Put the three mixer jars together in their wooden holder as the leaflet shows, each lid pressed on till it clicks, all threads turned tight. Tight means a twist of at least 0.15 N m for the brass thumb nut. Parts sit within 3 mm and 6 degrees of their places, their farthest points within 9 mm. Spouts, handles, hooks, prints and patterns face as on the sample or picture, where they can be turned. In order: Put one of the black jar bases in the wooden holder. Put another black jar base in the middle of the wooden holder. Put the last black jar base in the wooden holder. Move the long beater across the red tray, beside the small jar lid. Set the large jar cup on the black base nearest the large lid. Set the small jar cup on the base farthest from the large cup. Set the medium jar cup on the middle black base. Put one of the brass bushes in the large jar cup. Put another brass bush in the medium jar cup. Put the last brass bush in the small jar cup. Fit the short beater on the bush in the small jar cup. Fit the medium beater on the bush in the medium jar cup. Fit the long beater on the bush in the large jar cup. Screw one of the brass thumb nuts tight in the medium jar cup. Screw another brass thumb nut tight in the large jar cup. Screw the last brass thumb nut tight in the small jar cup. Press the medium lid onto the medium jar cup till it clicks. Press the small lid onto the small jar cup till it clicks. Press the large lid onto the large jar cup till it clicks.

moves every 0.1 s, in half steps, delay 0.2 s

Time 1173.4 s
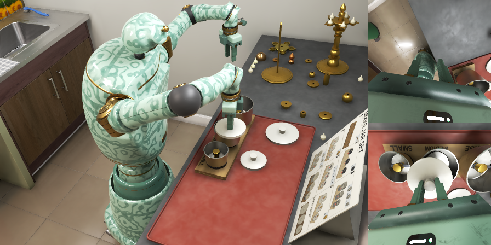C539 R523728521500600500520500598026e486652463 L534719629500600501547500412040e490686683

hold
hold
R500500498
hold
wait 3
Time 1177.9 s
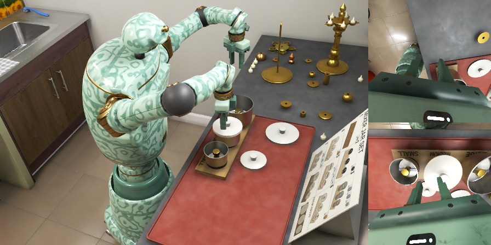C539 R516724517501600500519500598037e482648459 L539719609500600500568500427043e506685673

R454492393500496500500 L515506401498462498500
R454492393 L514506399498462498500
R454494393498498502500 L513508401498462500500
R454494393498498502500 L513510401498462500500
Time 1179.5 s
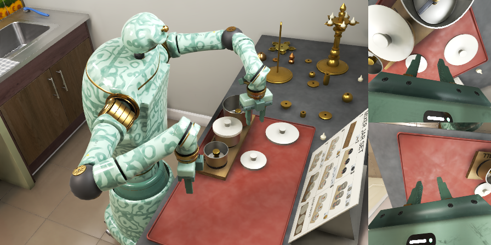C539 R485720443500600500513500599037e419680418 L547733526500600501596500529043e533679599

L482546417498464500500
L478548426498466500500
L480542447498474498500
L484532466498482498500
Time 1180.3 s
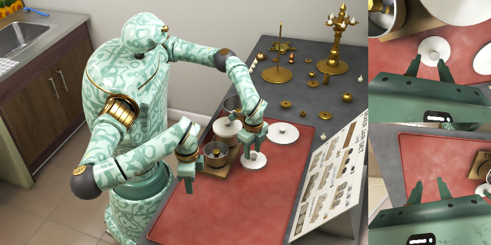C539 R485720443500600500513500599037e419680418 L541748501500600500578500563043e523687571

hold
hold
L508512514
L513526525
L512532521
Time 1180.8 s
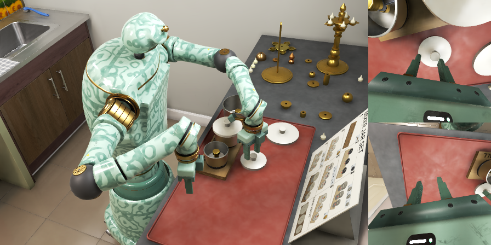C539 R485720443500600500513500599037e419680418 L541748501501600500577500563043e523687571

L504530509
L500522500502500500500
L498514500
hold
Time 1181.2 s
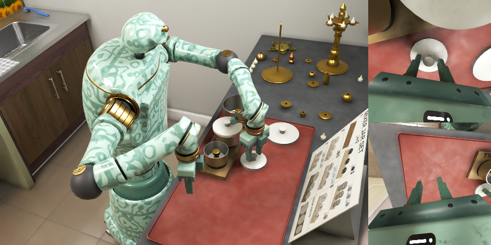C539 R485720443500600500513500599037e419680418 L543755504500600500577500563043e525690574

hold
hold
L500500500500500500460
L500500500500500500460
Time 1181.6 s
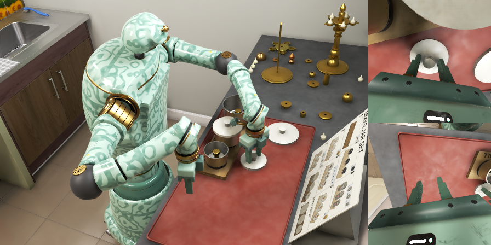C539 R485720443500600500513500599037e419680418 L543756504500600501577499563043e525692573

L500498502500500500471
hold
L500490500
L498474498
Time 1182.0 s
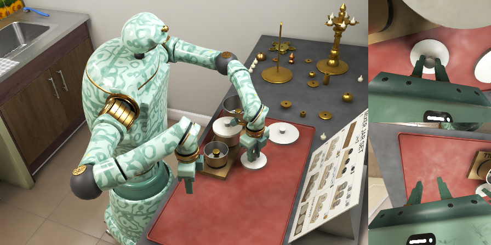C539 R485720443500600500513500599037e419680418 L543756504500600501577500563026e524692573

L493450495498498500500
L485426491500496500500
L476414487500494500500
L463410483500494500500
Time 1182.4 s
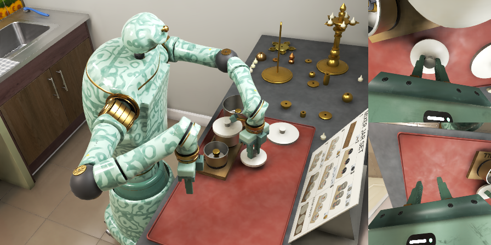C539 R485720443500600500513500599037e419680418 L542749503500600500577500564026e525689574

L446416483
L431430489500496500500
L420452495500494502500
L416476504502494502500
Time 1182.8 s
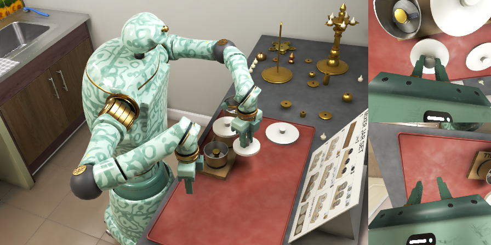C539 R485720443500600500513500599037e419680418 L533731500501600500574500567026e523678572

L427494508
L447504508500498500500
L471506504
hold
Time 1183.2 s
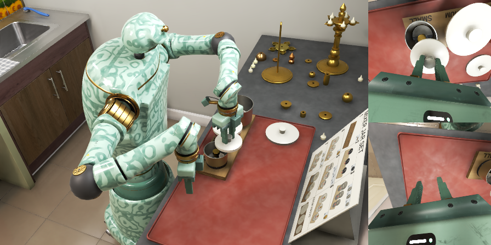C539 R485720443500600500513500599037e419680418 L518727501500600500572499569026e521670573

L498500502
hold
hold
hold
hold
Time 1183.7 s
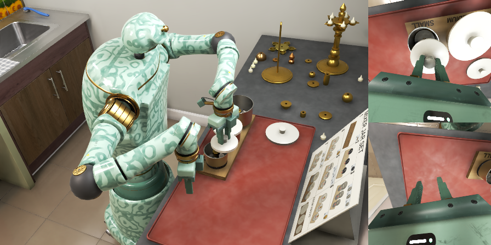C539 R485720443500600500513500599037e419680418 L515728501500600500572500570026e522670573

hold
L480504500
L461508501
L459518502
L469528500
L484532501500500502500
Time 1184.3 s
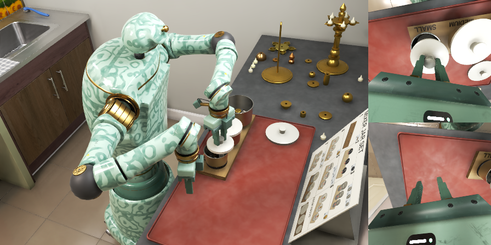C539 R485720443500600500513500599037e419680418 L511729501501600500572500570026e521669573

L494526501
L500520502
L500518500
L500518500
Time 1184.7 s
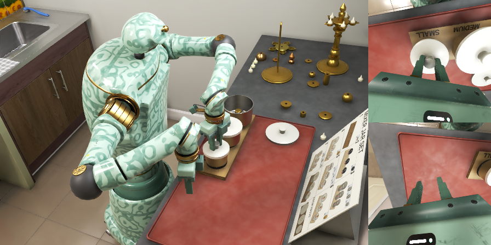C539 R485720443500600500513500599037e419680418 L508735501500600500572500570026e522672572

L500522500
L500522502
hold
hold
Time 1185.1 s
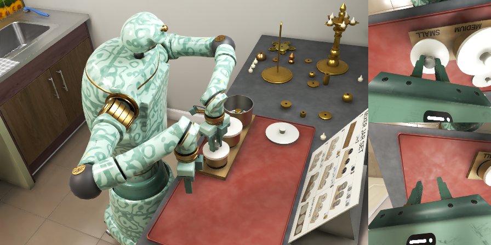C539 R485719443500600500513500599037e419680418 L508736501500600499572500570026e522673572

hold
L500512502
L500502502
L500496502
L500490502
L500488502
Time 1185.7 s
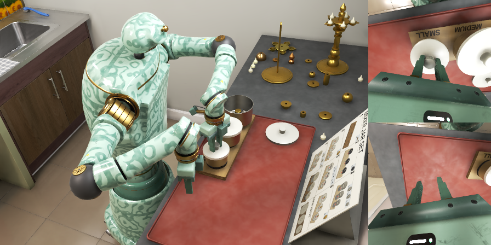C539 R485720443500600500513500599037e419680418 L508736501500600499572501570026e522673572

hold
hold
hold
L500500502
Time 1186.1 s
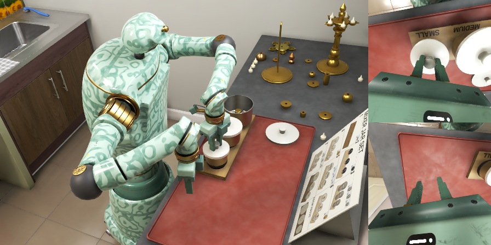C539 R485720443500600500513500599037e419680418 L508735501500600500572500570026e522673572

L502504502500500500511
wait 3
L498496502
L498478502
L502458502500498500506
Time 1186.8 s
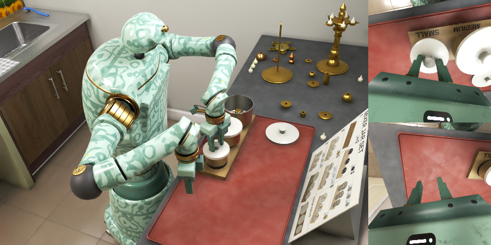C539 R485720443500600500513500599037e419680418 L508736501500600500572500570037e522673572

L518458510500496500500
L541472522500492500500
L568490538500488500500
L588502550500486500500
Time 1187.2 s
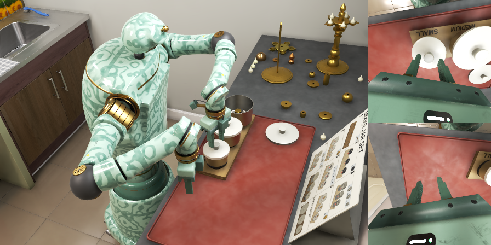C539 R485720443500600500513500599037e419680418 L509729502500600500571500571043e522669573

L599510556500484500500
L599514556502482500500
L599520556502482498500
L598522554500484498500
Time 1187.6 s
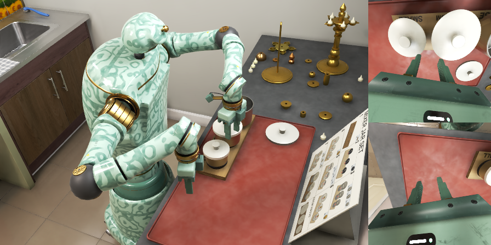C539 R485720443500600500513500599037e419680418 L526729511500600499564501577043e527670584

L598524554500484498500
L598528554500482500500
L596532553500482500500
L596536553500484498500
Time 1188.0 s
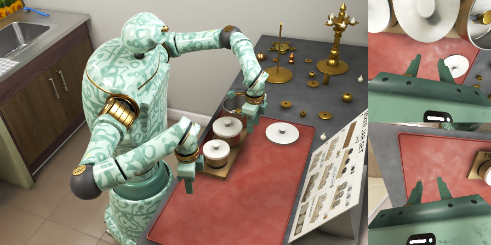C539 R485720443500600500513500599037e419680418 L547733523500600500554500584043e531674593

L590540550500484498500
L581542546500484498500
L561536534500488498500
L539528520500492498500
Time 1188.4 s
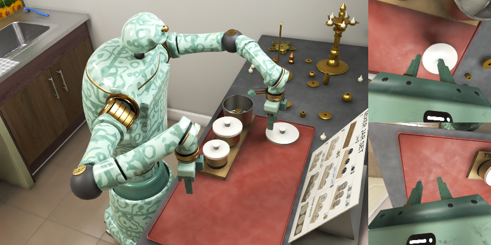C539 R485720443500600500513500599037e419680418 L567741533499600500543500590043e533681597

L519516508
L507510503
hold
hold
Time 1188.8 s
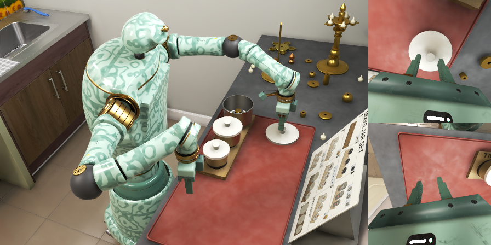C539 R485720443500600500513500599037e419680418 L576747539500600500537500593043e533686597

hold
L500518502
L500536502
L500542502
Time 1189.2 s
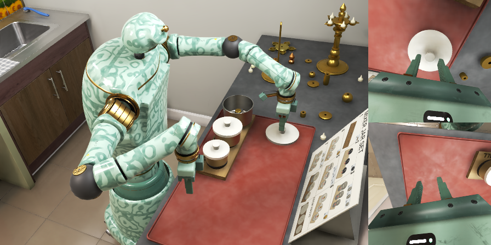C539 R485720443500600500513500599037e419680418 L576748539500600500537500593043e533687597

L500534500
L498520502
hold
hold
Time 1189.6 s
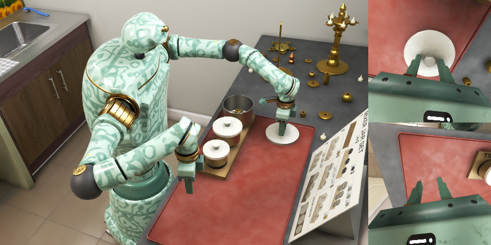C539 R485720443500600500513500599037e419680418 L577755539500600500537500593043e533691596

L500498500500498500460
L500498500500498500460
L498500500500500500460
L498500500500500500490
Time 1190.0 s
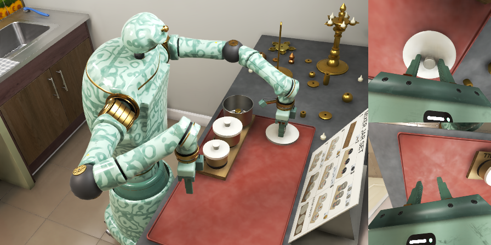C539 R485720443500600500513500599037e419680418 L577756539500600500537500593041e533692596

L500496500500500500490
L500482500500500500490
L498460502
L493430505e502454513
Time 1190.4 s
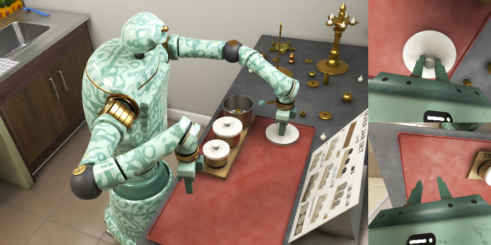C539 R485720443500600500513500599037e419680418 L577756539500600500536500593026e533692596

L486408508e500440520
L475398512e501436529
L462402519e498436540
L446410526500498502500
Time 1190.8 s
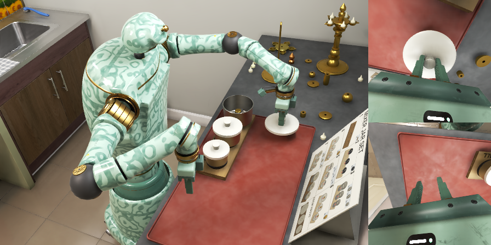C539 R485720443500600500513500599037e419680418 L575741540501600500536499593026e533683599

L430424533
L415446540
L408468545
L407492547
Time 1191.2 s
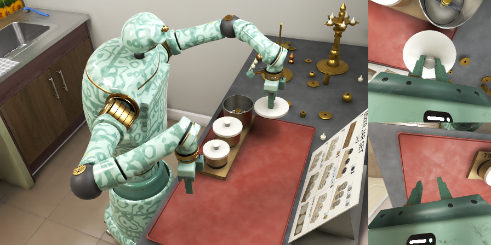C539 R485720443500600500513500599037e419680418 L563724546501600500535500594026e532670610

L412508542
L435514532502498502500
L460514519
L480508508
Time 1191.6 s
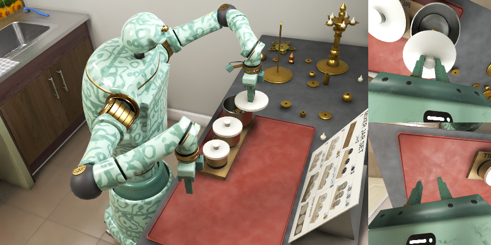C539 R485720443500600500513500599037e419680418 L545723555501600500535500594026e530665624

hold
hold
L500500500
hold
hold
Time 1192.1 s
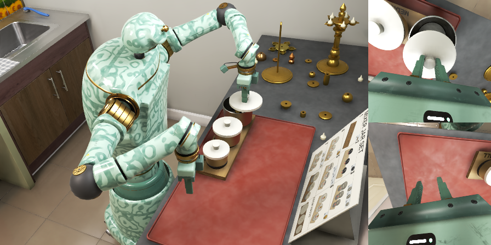C539 R485720443500600500513500599037e419680418 L541724556500600500535500594026e529665627

hold
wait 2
L482500507
L467502512
L462506515
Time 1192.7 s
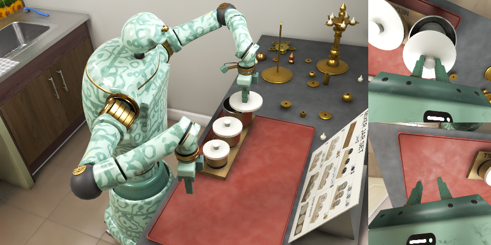C539 R485720443500600500513500599037e419680418 L541724556500600500535500594026e529665627

L467512514
L480518508
L491520502
L498520500
